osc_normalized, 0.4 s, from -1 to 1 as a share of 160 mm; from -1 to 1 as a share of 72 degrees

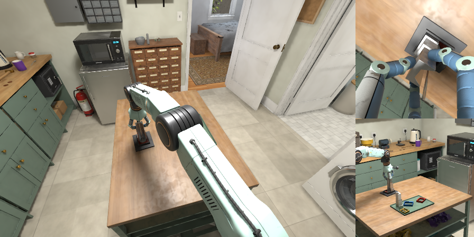R 713 238 128, 24 7 -97, -96 -9 -25, 28, tips 0 -7 145, 27 16 146, -25 14 146. Base. Head -15 41. Camera 50 188 718, 73 -20 -66, -26 -97 0

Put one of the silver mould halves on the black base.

[0.000, 0.001, -0.008, 0.000, 0.000, 0.000, 0.46, 0.000, -0.075, 0.023, 0.136, 0.054, 0.039, -0.144, 0.060, 0.046, 0.000, 0.000, 0.000, 0.000, 0.000]
